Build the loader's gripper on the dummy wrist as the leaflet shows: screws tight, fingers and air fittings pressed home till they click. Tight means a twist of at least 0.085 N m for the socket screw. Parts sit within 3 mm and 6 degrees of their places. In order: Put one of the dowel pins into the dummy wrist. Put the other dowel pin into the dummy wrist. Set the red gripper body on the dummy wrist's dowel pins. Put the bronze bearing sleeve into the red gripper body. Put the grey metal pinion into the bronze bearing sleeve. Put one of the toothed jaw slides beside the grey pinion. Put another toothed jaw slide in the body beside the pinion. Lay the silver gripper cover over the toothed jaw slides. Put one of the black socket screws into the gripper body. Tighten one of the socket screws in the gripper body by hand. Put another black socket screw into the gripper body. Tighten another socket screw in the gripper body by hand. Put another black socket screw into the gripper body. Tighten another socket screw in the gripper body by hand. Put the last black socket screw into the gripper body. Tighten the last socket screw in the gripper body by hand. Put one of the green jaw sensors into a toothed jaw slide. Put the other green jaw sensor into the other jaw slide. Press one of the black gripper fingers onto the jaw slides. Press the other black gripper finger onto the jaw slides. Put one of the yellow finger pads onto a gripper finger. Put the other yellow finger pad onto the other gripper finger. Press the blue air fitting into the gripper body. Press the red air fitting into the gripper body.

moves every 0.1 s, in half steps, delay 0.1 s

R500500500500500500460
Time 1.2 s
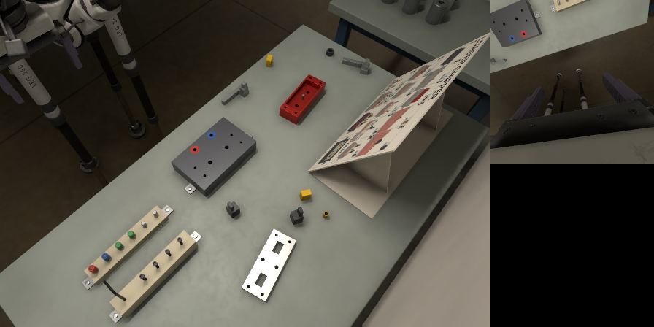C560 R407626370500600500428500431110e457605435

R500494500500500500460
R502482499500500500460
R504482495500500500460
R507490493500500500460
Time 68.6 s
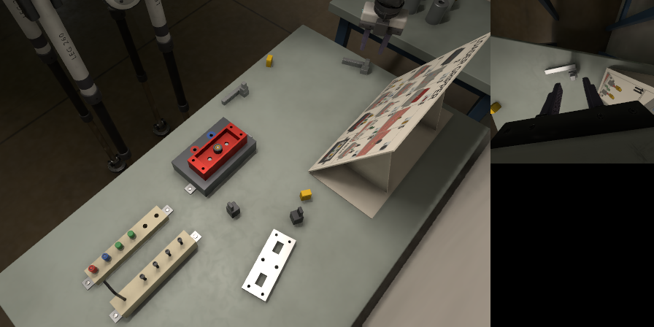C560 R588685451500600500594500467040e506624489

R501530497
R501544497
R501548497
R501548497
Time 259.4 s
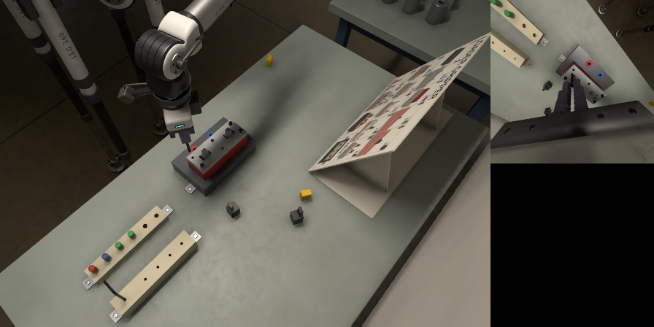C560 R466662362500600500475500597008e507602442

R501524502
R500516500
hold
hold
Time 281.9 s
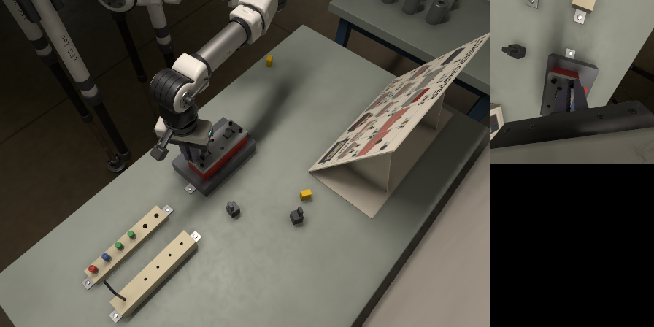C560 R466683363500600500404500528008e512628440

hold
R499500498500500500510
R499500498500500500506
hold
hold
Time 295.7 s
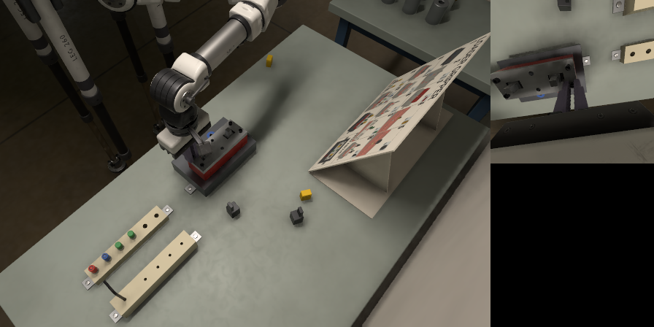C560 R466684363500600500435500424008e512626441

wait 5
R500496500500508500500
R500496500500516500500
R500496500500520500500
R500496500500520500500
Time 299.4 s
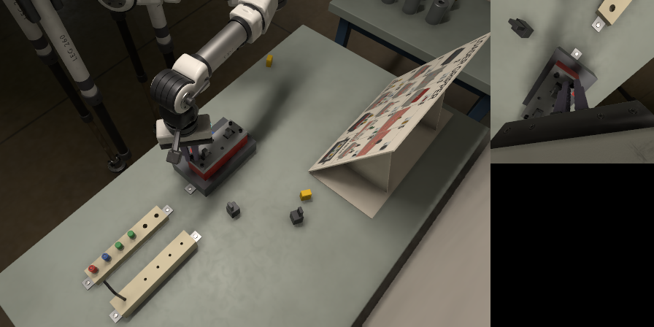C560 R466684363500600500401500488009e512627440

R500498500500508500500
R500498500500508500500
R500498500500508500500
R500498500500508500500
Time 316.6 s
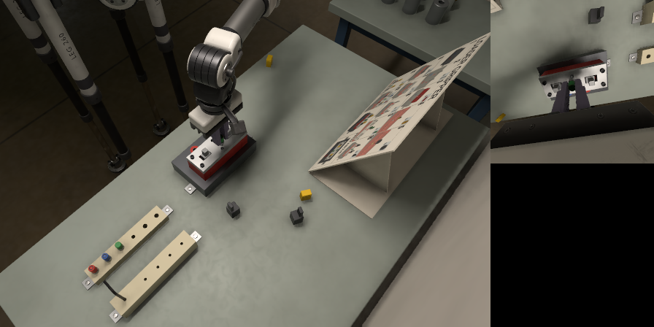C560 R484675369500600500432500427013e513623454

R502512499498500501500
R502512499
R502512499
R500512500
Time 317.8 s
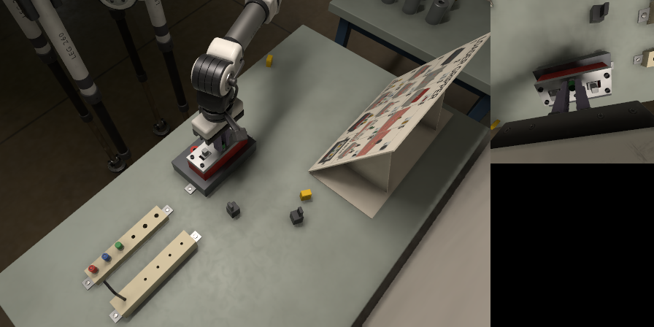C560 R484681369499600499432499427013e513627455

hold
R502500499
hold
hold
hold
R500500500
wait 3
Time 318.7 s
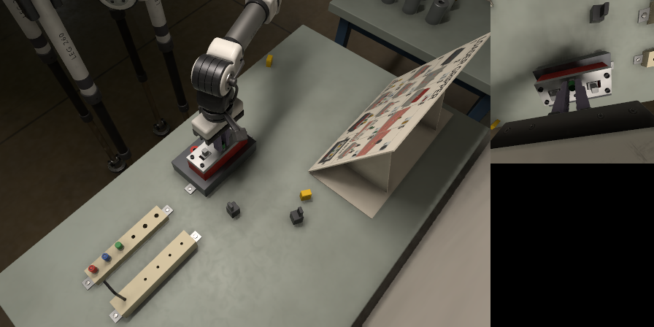C560 R484681369499600499432499427013e513627455

R500500500500500500510
hold
hold
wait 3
R500488500
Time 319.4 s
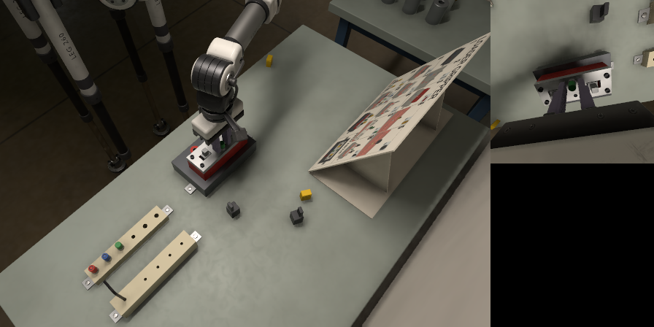C560 R484681369499600499432499427023e513627455

R502476499502500499500
R499464498
R494464494502500499506
R486472485500500500500
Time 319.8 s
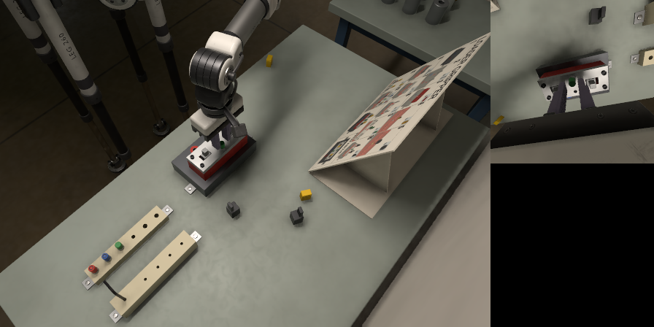C560 R483675369500600500432500427023e512623454

R478482476
R464498464
R448508450
R431516434
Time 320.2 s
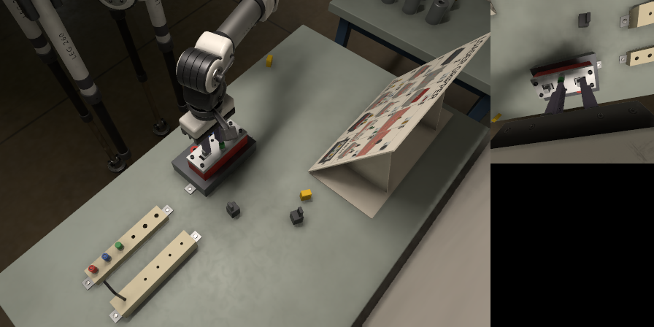C560 R478673363500600500432500427029e512622448

R422518423
R417520419
R417520419
R417518419
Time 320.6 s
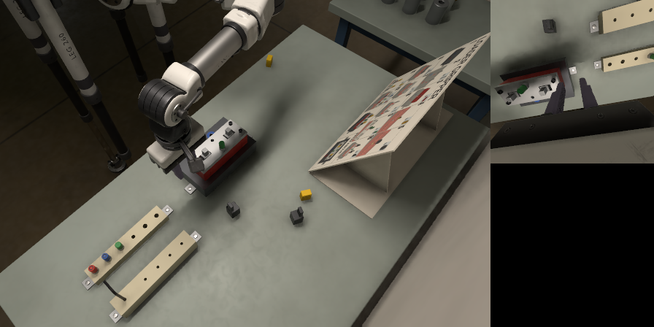C560 R461677346500600500432500426029e507622423

R417518419
R417520419
R417520419
R421520422499500498500
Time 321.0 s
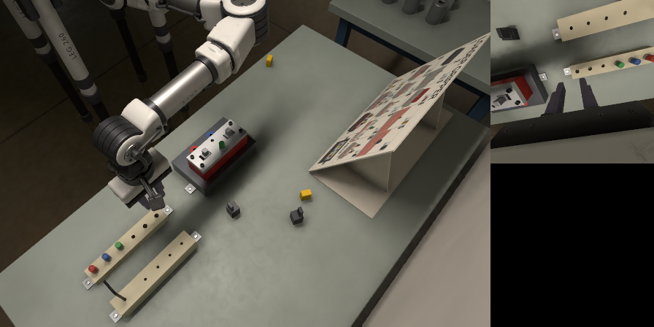C560 R444681330500600501432500426029e496624403

R426518426
R434514435
R446512446
R463508462
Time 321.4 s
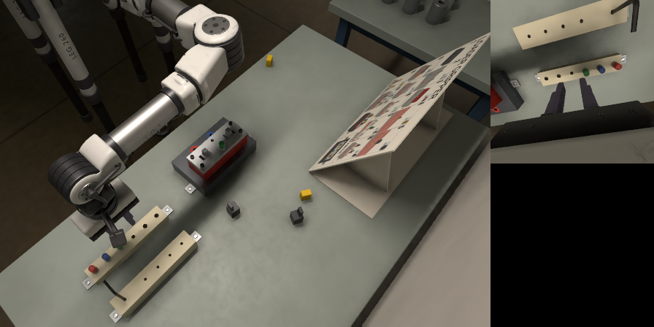C560 R430684317500600501432501426029e484625389

R475506475
R487502487
hold
hold
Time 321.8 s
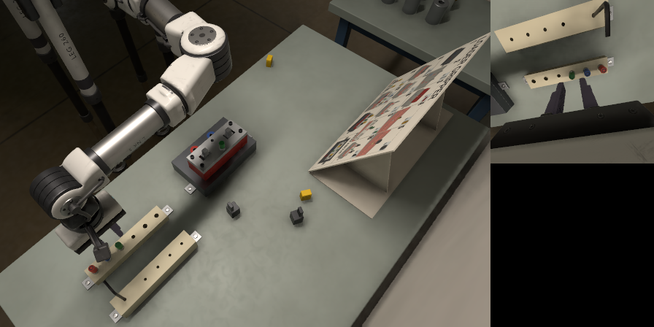C560 R427685313500600500432500426029e480626385

hold
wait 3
R500516500
R501532502
R501546502
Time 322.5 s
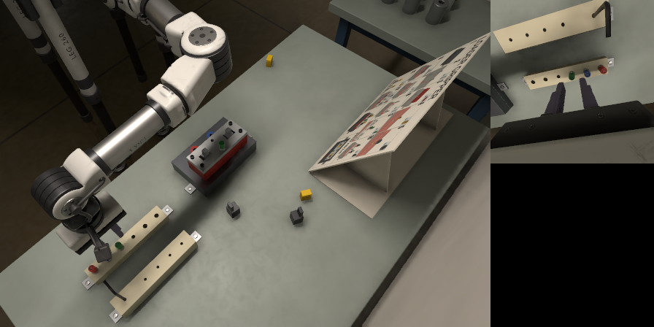C560 R427688313500600500432500426029e480627385

R501548502
R498544501498500501500
R498534501
R501518502
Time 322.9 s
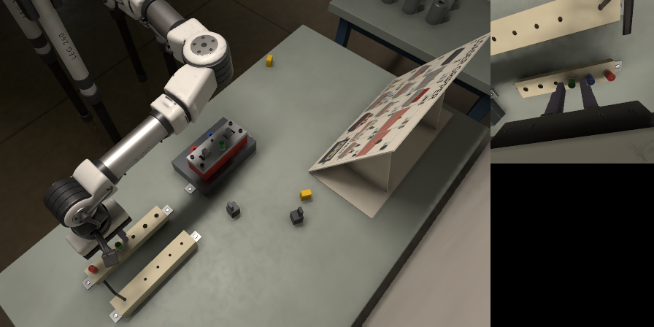C560 R427697313500600500432500426029e481631386

R500506500
hold
R500500500500500500472
hold
hold
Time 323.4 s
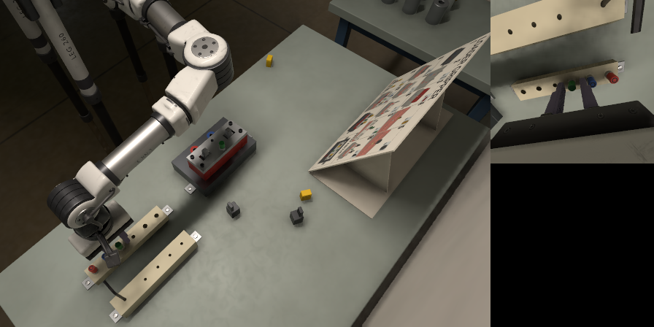C560 R427698313500600500432500426029e481632386

hold
hold
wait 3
R500486500
R500470500
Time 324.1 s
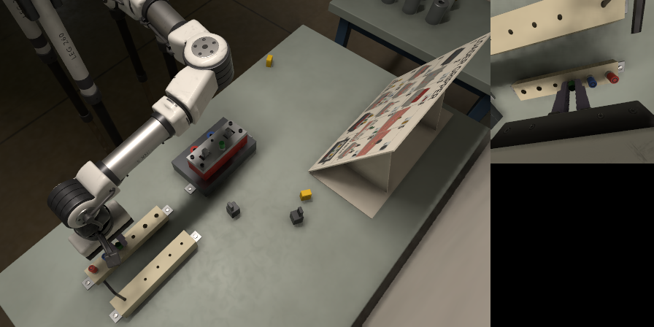C560 R427698314500600500432499426012e481632386

R502452503
R507444507e506476506
R514446515e517480516
R519452523
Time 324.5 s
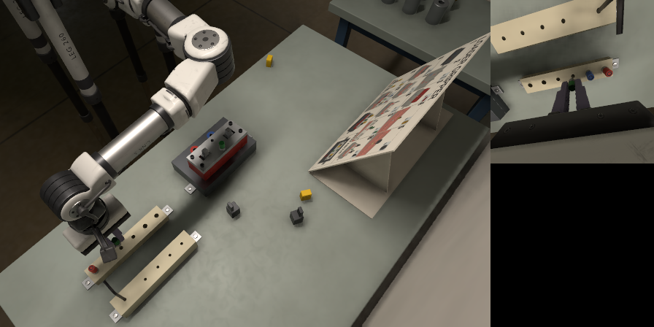C560 R427689314500600499432499426012e482628387

R528462534
R538472547
R553476564
R563480576
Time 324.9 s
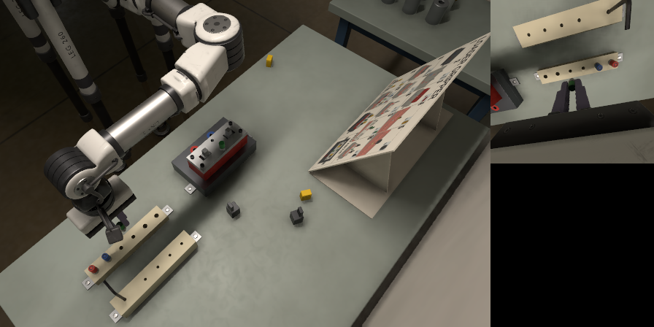C560 R434681322500600499432499426012e491623396

R569480585
R570480586
R570480586
R570480586503498501500
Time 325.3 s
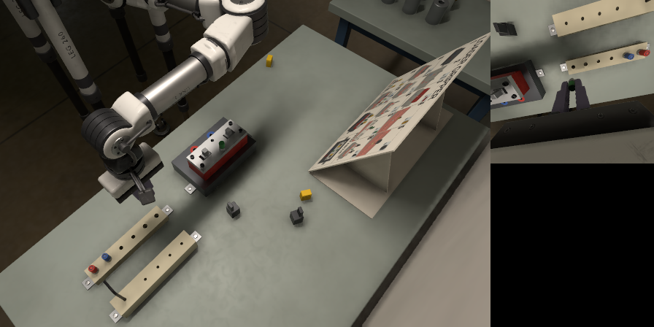C560 R446677337500600499432499426012e500621410

R570482586
R570480584e536500607
R570480584e528504607
R568480583
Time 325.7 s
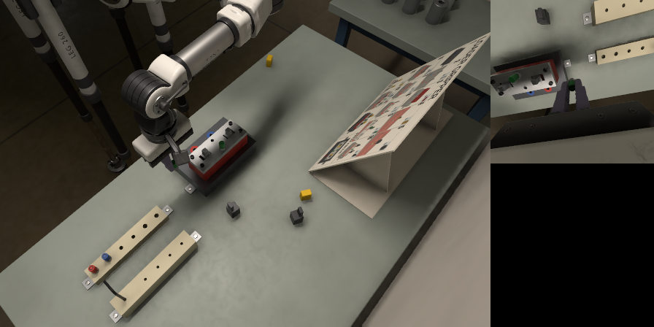C560 R462673356500600499433499426012e510621436

R561482573
R552486562
R539492549
R529498536
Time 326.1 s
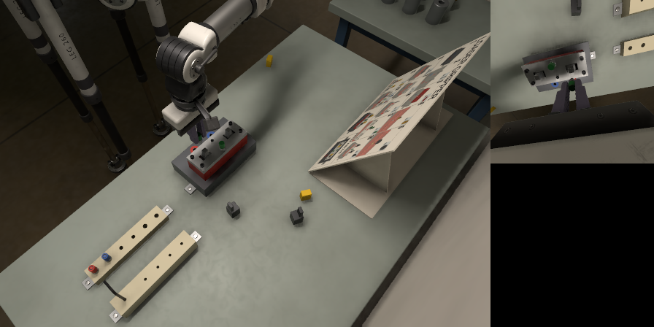C560 R474669370500600500433500426012e512621453

R519510523500500500500
R514520515
R507526507
R502524503
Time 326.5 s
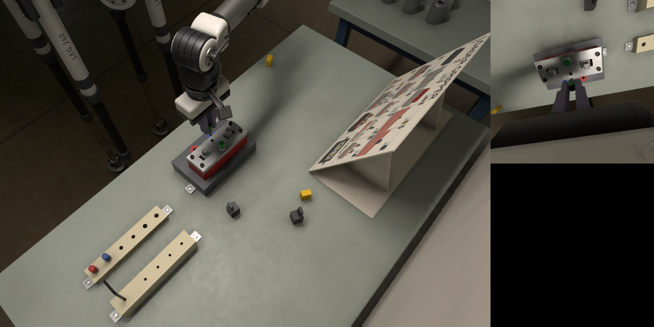C560 R477671375500600500433500426012e512622458

R500516500
hold
hold
R500500500
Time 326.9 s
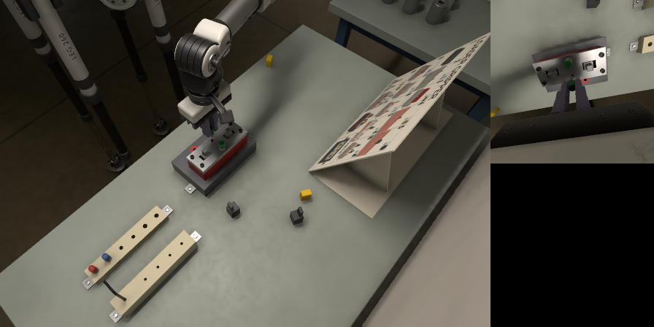C560 R478675375500600500433500426012e512624458

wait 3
R500502500
R500506500
R502510499
R502510499
R502512499
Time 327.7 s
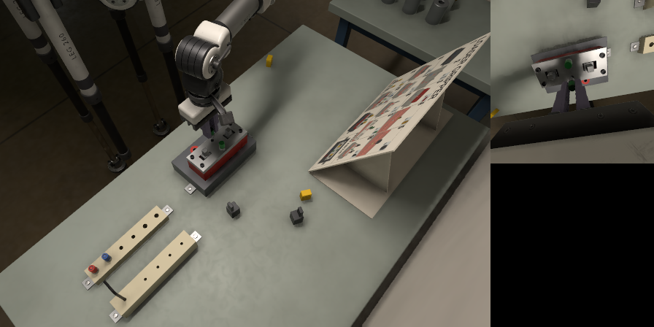C560 R478676375500600500433500426012e512624458

R500512500
R500512500
R500510500
R500510500
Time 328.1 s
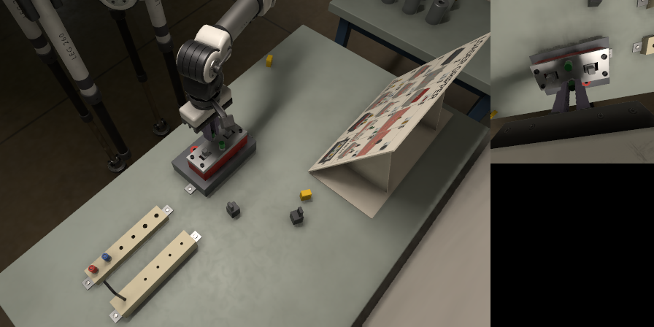C560 R478678375500600500433500426012e513625458

R500510500
R500516500
R502502499500500500500
R500500500
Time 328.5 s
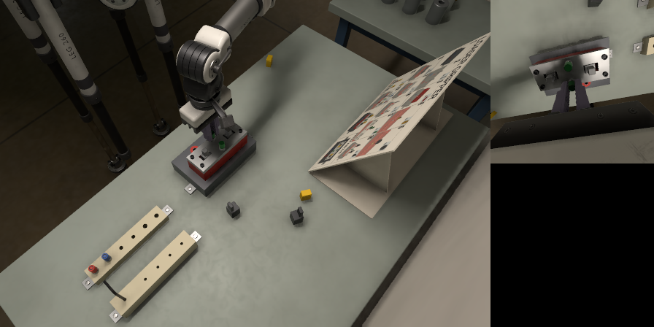C560 R478679375501600499433500426012e513626458

hold
hold
hold
hold
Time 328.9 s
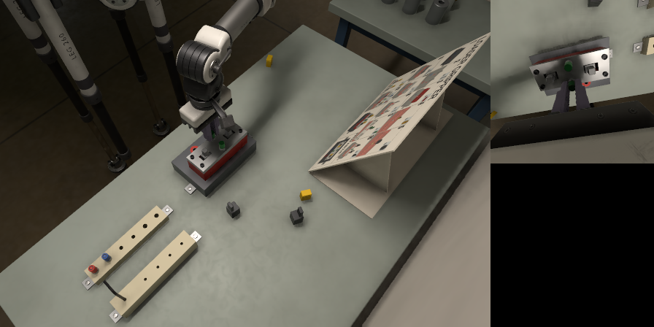C560 R478679375500600499433500426012e513626458

hold
R500492500
R500484500
R500478500
R500482500
R500488500
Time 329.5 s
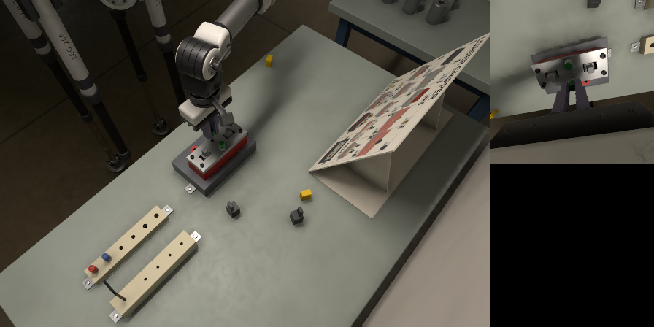C560 R478676375500600499433500426012e512624458

hold
hold
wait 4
R500502500501500502500
R500506500
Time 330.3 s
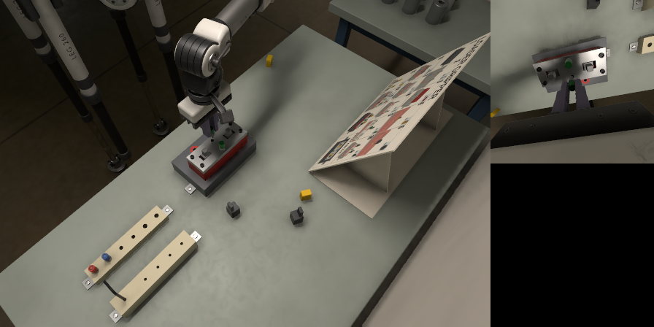C560 R478675375500600499433500426012e512623458

R500510500501500502500
R500512500
R500512500
R500512500
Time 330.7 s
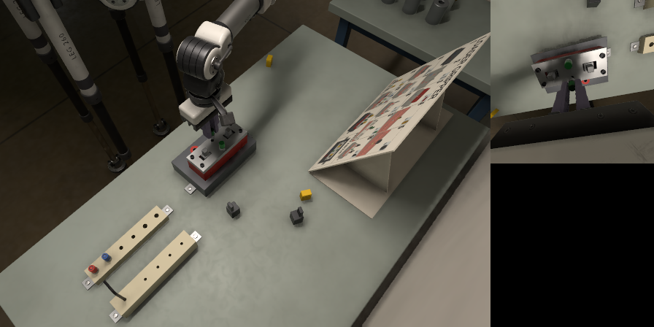C560 R478676375499600500433499426012e513625458

R500510500
R500510500
R498510501
R498512501
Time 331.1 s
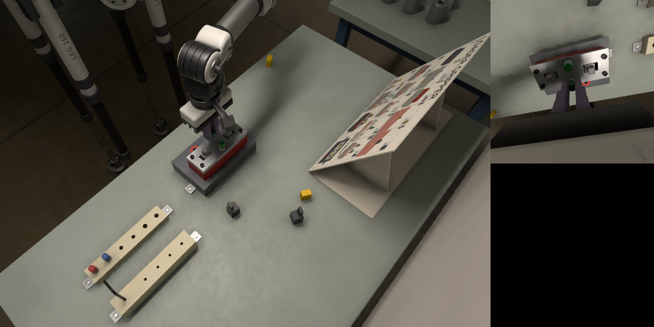C560 R478679375499600500433500426012e513626458

R500512500
R500512500
R500510500
R500510500
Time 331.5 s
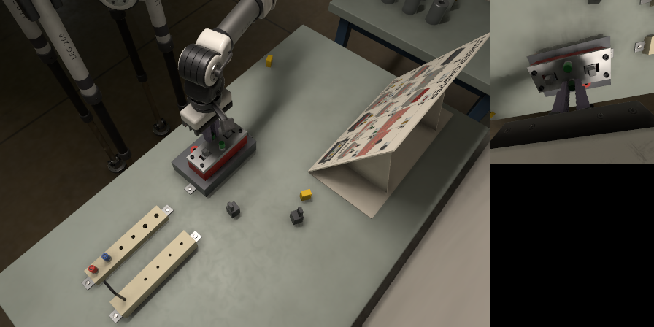C560 R478681375499600500433499426012e513627458

R500508500
hold
hold
R502502499
hold
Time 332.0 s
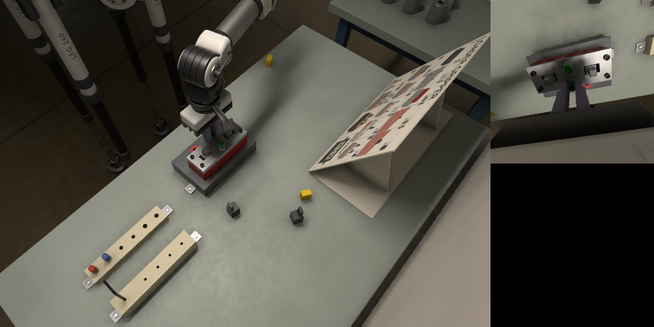C560 R478681375500600500433499426012e513627458

hold
R500502500
R500500500
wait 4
R500500500500500500510
hold
hold
hold
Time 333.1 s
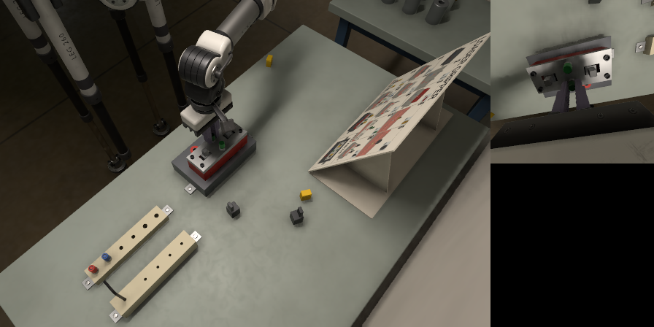C560 R478681375499600500433499426012e513627458

hold
hold
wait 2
R500490500
R500476500
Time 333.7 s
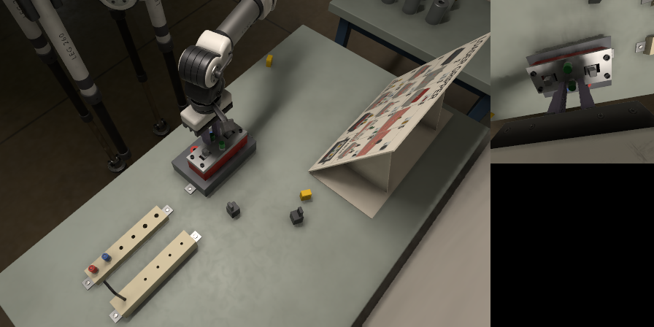C560 R478681375499600500433499426022e513627458

R503456498502498499500
R505444497502494499524
R513448490500482500500
R518462484500470500500
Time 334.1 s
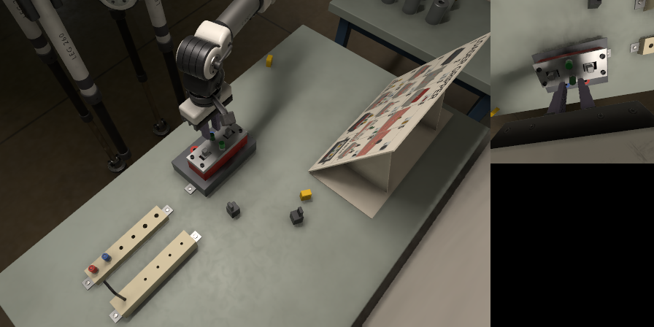C560 R478674375500600501434500425022e512622458

R529484475500454500500
R537502468500444500500
R542514465500436500500
R543516464499432498500
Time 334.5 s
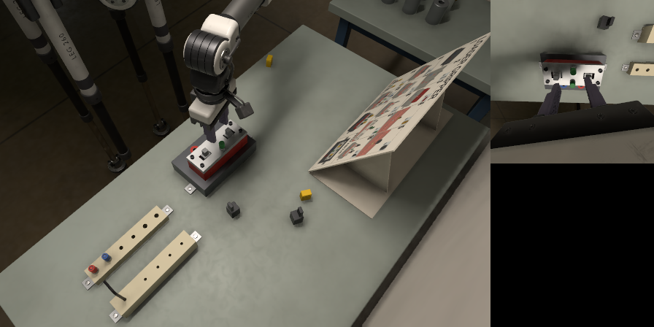C560 R483669370499600500458500409046e512619455

R544514461499430498500
R544514461499432498500
R545514463500432500500
R543516464502432499500
